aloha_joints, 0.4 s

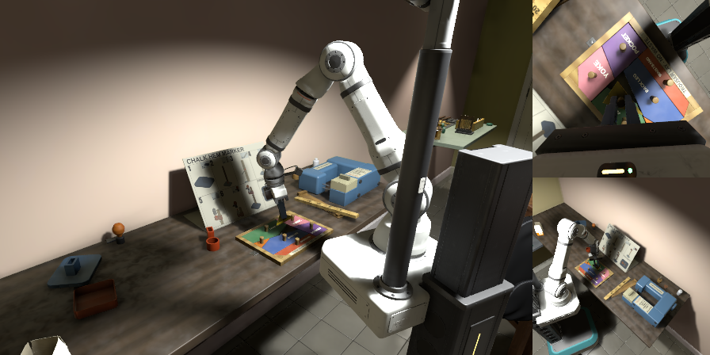R joints -37 28 122 -14 41 150, 400 207 81, -5 -24 -97, -98 20 0, 13. Torso joints 549. Base. Camera -535 677 618, 86 -37 -36, -39 -92 1
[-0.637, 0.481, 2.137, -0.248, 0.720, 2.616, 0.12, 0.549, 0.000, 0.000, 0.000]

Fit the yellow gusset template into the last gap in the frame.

[-0.590, 0.522, 2.171, -0.216, 0.663, 2.753, 0.08, 0.549, 0.000, 0.000, 0.000]
